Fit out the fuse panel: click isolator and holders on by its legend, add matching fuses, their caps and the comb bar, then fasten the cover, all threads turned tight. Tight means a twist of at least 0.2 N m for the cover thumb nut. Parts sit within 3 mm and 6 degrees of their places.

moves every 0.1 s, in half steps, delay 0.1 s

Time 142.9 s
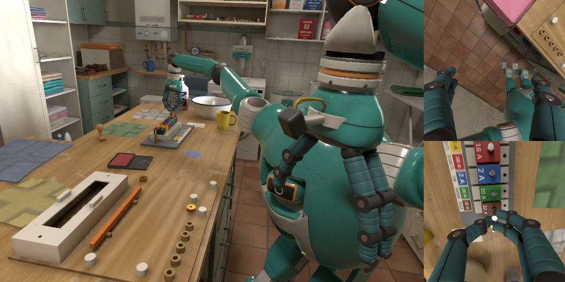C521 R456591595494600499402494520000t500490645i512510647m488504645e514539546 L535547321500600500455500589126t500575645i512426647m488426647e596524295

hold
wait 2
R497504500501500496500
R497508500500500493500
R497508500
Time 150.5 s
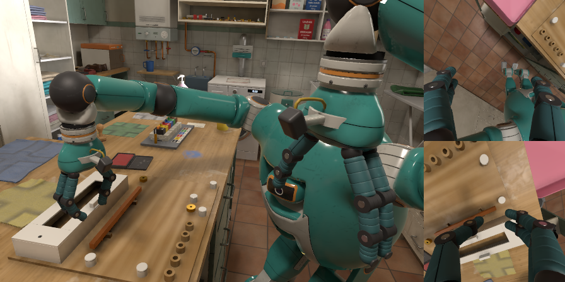C521 R441586370501600501446501416037t500473645i512527647m488526646e467543439 L535547321500600500455500589126t500575645i512426647m488426647e596524295

R495578479499496502500e500538490
R496562495e493534502
R497542500e494520505
R500520500
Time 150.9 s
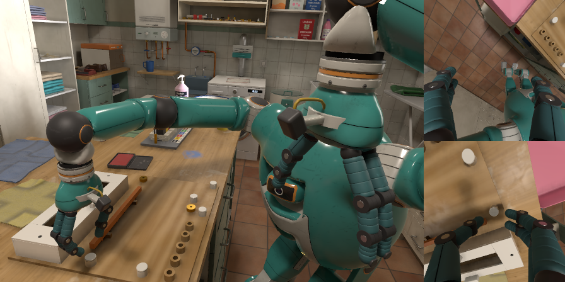C521 R441601366500600501448501415037t500473645i512527647m488526646e468551433 L535547321500600500455500589126t500575645i512426647m488426647e596524295

hold
R500502500
hold
hold
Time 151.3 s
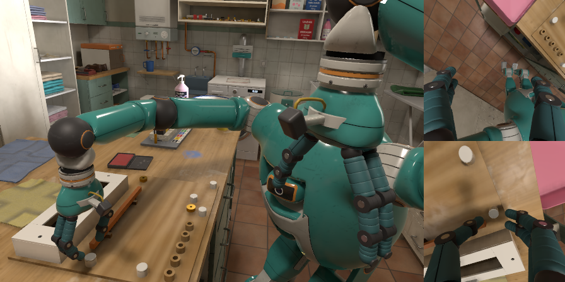C521 R441603366500600500448500415037t500473645i512527647m488526646e468552434 L535547321500600500455500589126t500575645i512426647m488426647e596524295

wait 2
R499518504t500505500i500494500m500496500
R500534507
R500540507i500494500m500496500
R500532503t500504500i500494499m500496500
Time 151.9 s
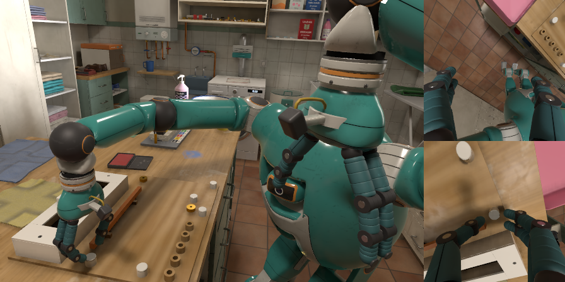C521 R441605366500600500448500415032t500475645i512524647m488524646e467554435 L535547321500600500455500589126t500575645i512426647m488426647e596524295

R500524500t500504500i500494499m500496500
R500516500t500504500i500495500m500496500
Rt500504500i500496500m500496500
Rt500504500i500496500m500496500
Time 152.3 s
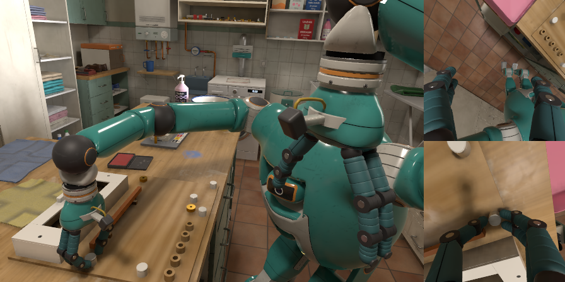C521 R441612367500600500448500415020t500481645i512516646m488519646e467557436 L535547321500600500455500589126t500575645i512426647m488426647e596524295

R500500500t500499500i500499500m500496500
Rt500499500m500496500
Rt500505499i500497499m500498500
Rt500514495i500490496m500493497
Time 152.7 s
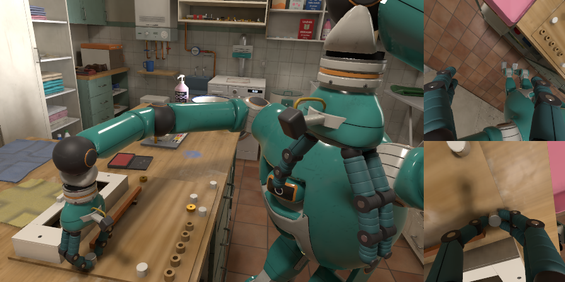C521 R440612367500600500448500415017t500481646i512515647m488515647e466557436 L535547321500600500455500589126t500575645i512426647m488426647e596524295

R500496500i500491497
R500468500t500512495i500490496m500492496
R500432500t500513495i500488496m500490496
R501398506498504499500t500514494i500487495m500489496
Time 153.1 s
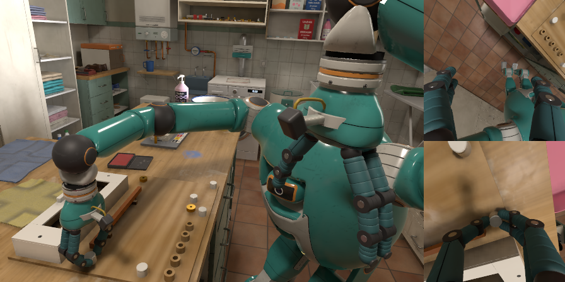C521 R440609367500600501448501415013t500485645i512514646m488515646e467556436 L535548321500600500455500589126t500575645i512426647m488426647e596524295

R501382516500508500500
R501390546500514500500t500515494m500489496e493440540
R504412580500516500500e478450578
R501446610500518500500t500516493i500486495m500488496e469470614
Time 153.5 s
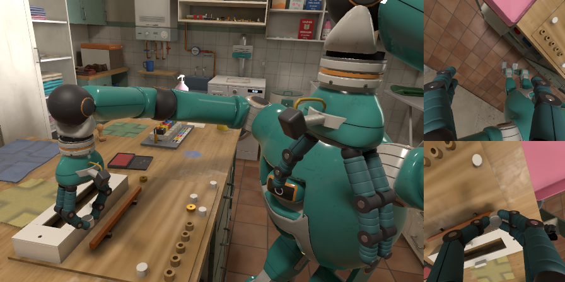C521 R441587371500600500443500418012t500485645i512513646m488515646e467544439 L535548321500600500455500589126t500575645i512426647m488426647e596524295

R503474624500520500500t500518491i500484493m500486494
R504496632500522500500t500520490i500483493m500484494
R506498634500524500500m500484493
R506502634501526498500
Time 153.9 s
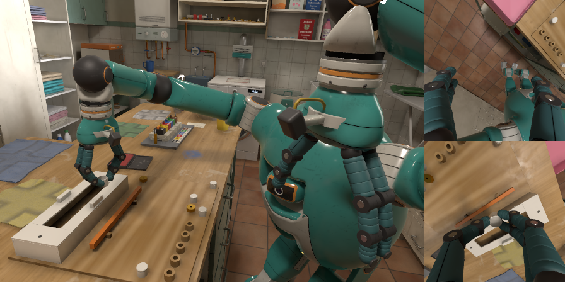C521 R442579396499600499432499427011t500486644i512513646m488514646e461540466 L535548321500600500455500589126t500575645i512426647m488426647e596524295

R506502634501526498500
R506502634500526500500e530496629
R506500631500526500500e542488622
R507500632501528498500
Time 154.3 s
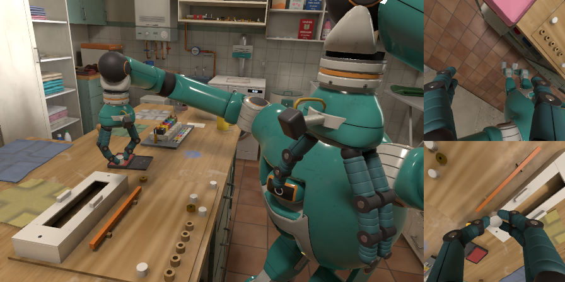C521 R443579425498600499419498441011t500486644i512513646m488514646e464541494 L535547321500600500455499589126t500575645i512426647m488426647e596524295

R506500631501528498500
R504502632500528500500
R504500632500528500500
R507498632500528500500
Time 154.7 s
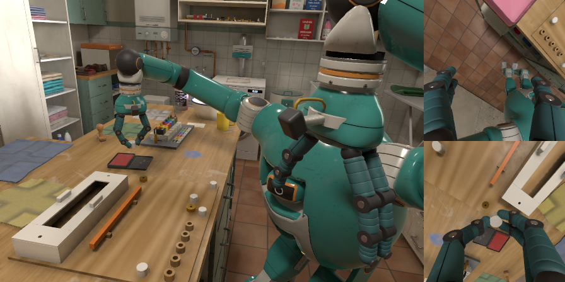C521 R444579453498600499409498459011t500486644i512513646m488514646e476539518 L535548321500600500455499589126t500575645i512426647m488426647e596524295

R506500631500528500500
R506500631500528500500
R507500632502528501500
R507500632502526501500e584492544
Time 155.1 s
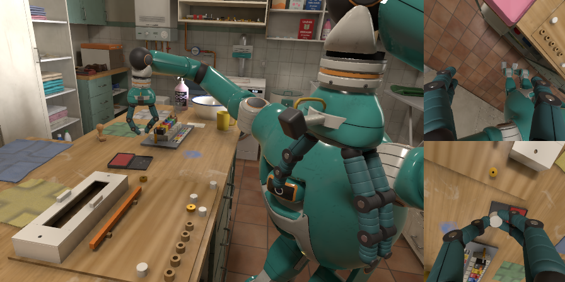C521 R445579481497600499402497479011t500486644i512513646m488514646e495537536 L535547321500600500455499589126t500575645i512426647m488426647e596524295

R506500631500526500500
R506500631500524500500
R506500634503522500500
R506498631502522501500
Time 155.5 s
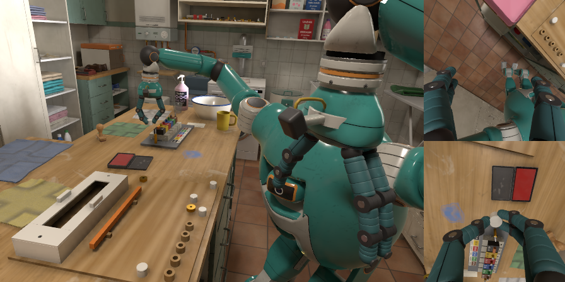C521 R447579510497600499400497498011t500486644i512513646m488514646e513535544 L535547321500600500455500589126t500575645i512426647m488426647e596524295

R506500631502520501500e542502511
R506502631502518501500i500482492e528504509
R506508626502516501500e521502505
R505520608502512501500e512502504
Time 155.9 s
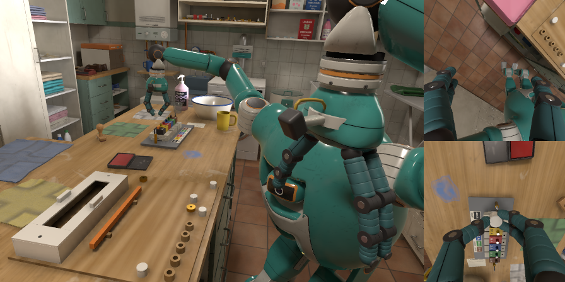C521 R448580538496600500401497513011t500486644i512513646m488514646e522535547 L535548321500600500455500589126t500575645i512426647m488426647e596524295

R504534585503508500500
R501540553
R501542528
R500528510
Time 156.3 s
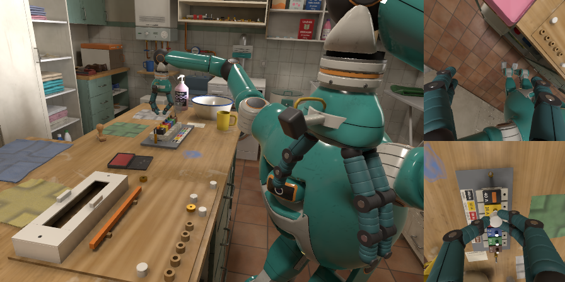C521 R449586557496600500402496520011t500486644i512513646m488514646e524535547 L535547321500600500455500589126t500575645i512426647m488426647e596524295

R502512501
hold
R500500500
hold
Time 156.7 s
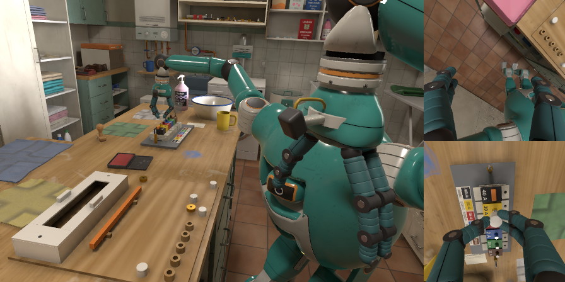C521 R449590558496600501402496519011t500486644i512513646m488514646e524536547 L535547321500600500455500589126t500575645i512426647m488426647e596524295

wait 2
R498512499
R497524498
R497524498
R498518499
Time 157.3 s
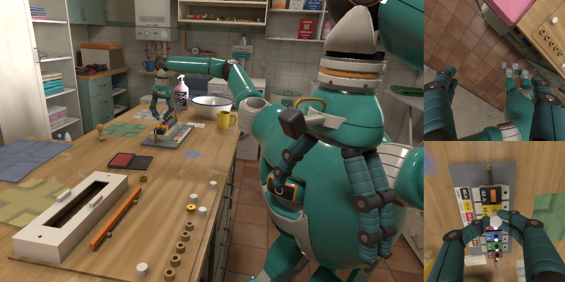C521 R449592558496600501402496520011t500486644i512513646m488514646e524536547 L535547321500600500455500589126t500575645i512426647m488426647e596524295

R500514500
R500508500
R500504500
hold
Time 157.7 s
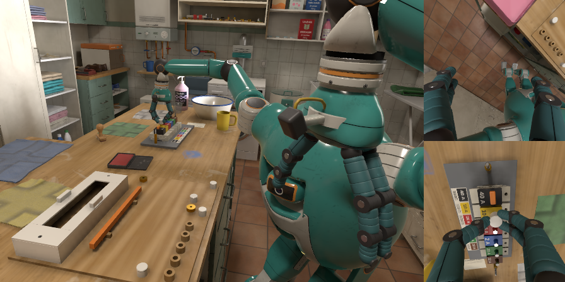C521 R448595558496600501402496520011t500486644i512513646m488514646e524536547 L535547321500600500455500589126t500575645i512426647m488426647e596524295

hold
hold
R500506500
R500514500
R500518500
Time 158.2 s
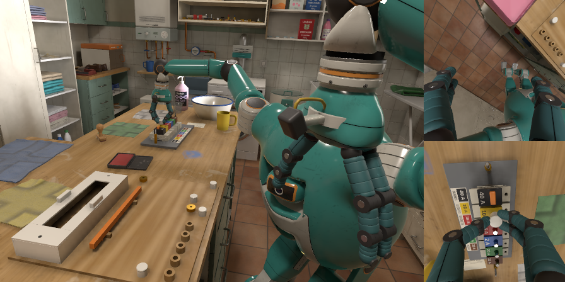C521 R448596558496600501402496520011t500486644i512513646m488514646e524536547 L535547321500600500455500589126t500575645i512426647m488426647e596524295

R500516500
R500514500
R500518500
R500520500498500499500
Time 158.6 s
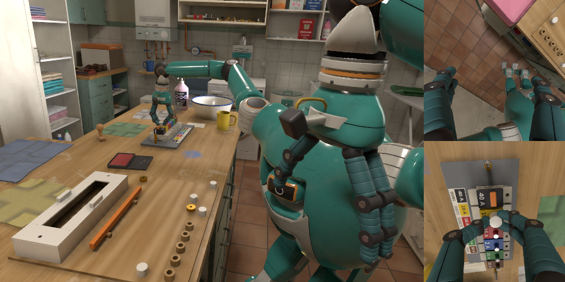C521 R448598558496600501402496520011t500486644i512513646m488514645e524536548 L535547321500600500455499589126t500575645i512426647m488426647e596524295

R499522502
Rt500520490i500484493
hold
hold
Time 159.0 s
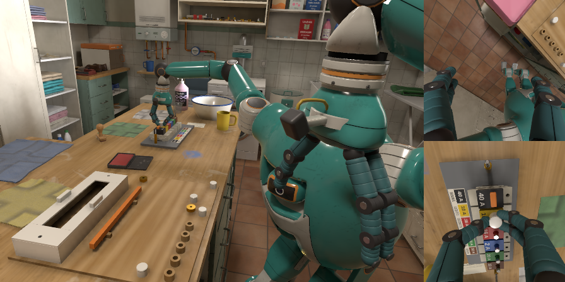C521 R449599558495600500402495520010t500486644i512512645m488513645e524536548 L535548321500600500455499589126t500575645i512426647m488426647e596524295

R500510500t500511496i500492498m500493498
R500500500t500500501i500500501m500500501
R497498500t500498500i500501500m500501500
R498496499t500498500i500502500m500502500
R500492500t500498499i500503499m500503499
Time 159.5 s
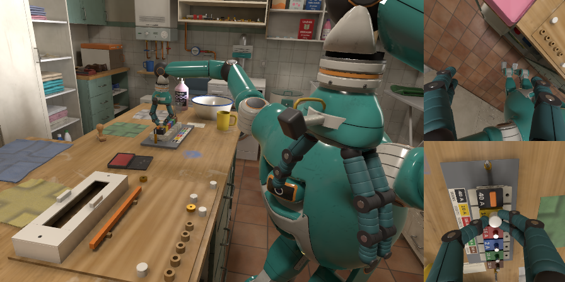C521 R448598558496600500402496520015t500483645i512514646m488515646e524536547 L535547321500600500455500589126t500575645i512426647m488426647e596524295

R500484500t500493500i500510500m500509500
R500460493t500490500i500513500m500511500e502502501
R501436481500498500500t500492501i500510501m500508501
R505424449500494500500t500496501i500504501
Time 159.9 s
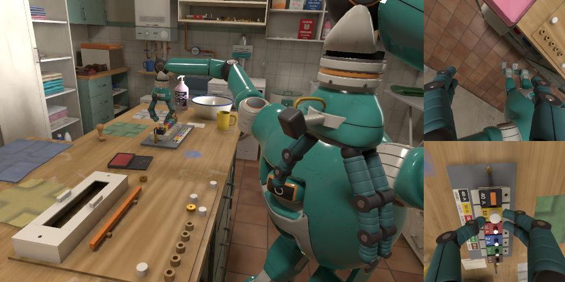C521 R448592557496600500402496519033t500475645i512524646m488524645e524536547 L535547321500600500455500589126t500575645i512426647m488426647e596524295

R510428415500488500500m500501501
R512452389500480500500
R512480375500476497500
R512496369500474497500e480504497
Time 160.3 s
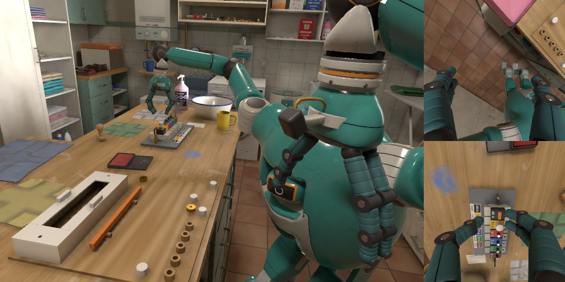C521 R451579538496600500400496508037t500472646i512526647m488526646e525534547 L535547321500600500455500589126t500575645i512426647m488426647e596524295

R513502368498472499500e472508497
R513500368498470499500e460506493
R513500368498466499500
R511500367498464499500
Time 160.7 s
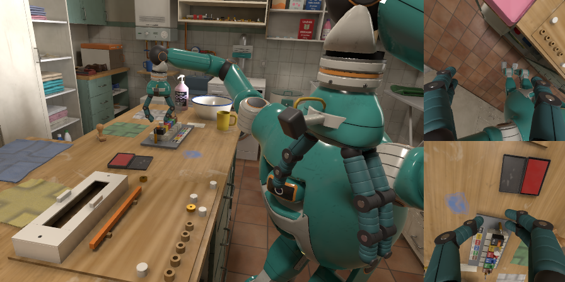C521 R454579510497600500401497487037t500472646i512526647m488526647e520535546 L535547321500600500455500589126t500575645i512426647m488426647e596524295

R513502368498464499500
R513502368498462499500
R513502368500462497500
R513500368500460497500
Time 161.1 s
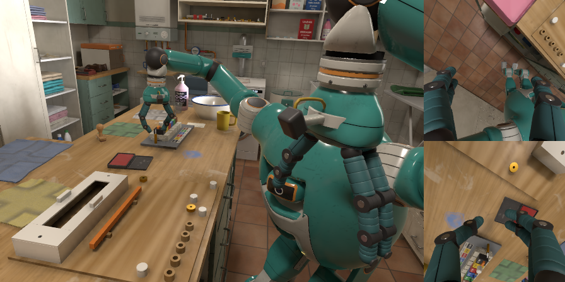C521 R456579481497600499408497460037t500472646i512526647m488526647e504535541 L535547321500600500455500589126t500575645i512426647m488426647e596524295

R513500368498460499500
R513500368498460499500
R513500368498460499500e408506402
R514500366498460499500e416502388
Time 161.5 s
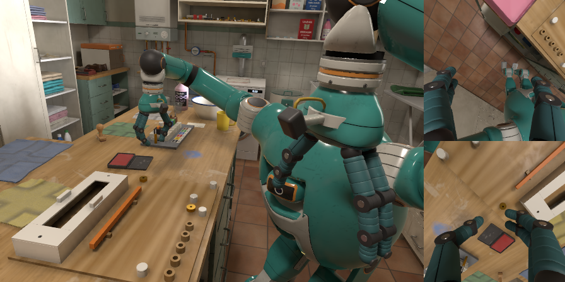C521 R459579453499600499424499435037t500472646i512526647m488526647e482538525 L535547321500600500455500589126t500575645i512426647m488426647e596524295

R514500366500460500500e426502384
R513502368500460500500
R514502369500460500500
R514500369500462500500
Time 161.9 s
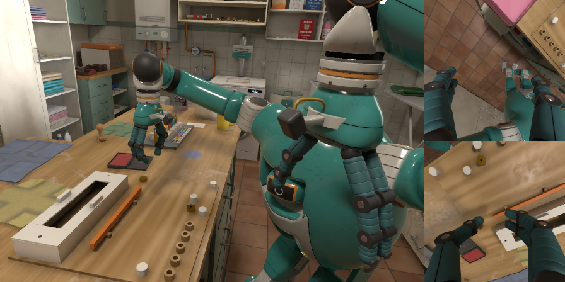C521 R462579424500600500447500415037t500472646i512526647m488526647e466539500 L535547321500600500455500589126t500575645i512426647m488426647e596524295

R514500369500464500500
R515502367498466499500e490500368
R515502367498468499500e502496370
R514502369499470502500e515496372
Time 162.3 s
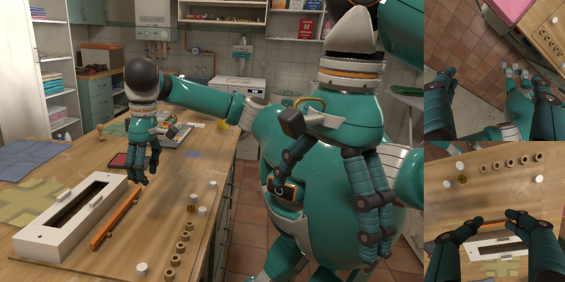C521 R466579396501600500471500404037t500472646i512526647m488526647e461540471 L535547321500600500455500589126t500575645i512426647m488426647e596524295

R513508371499472502500
R512532379500474500500
R510558395500478500500
R507578430497484500500
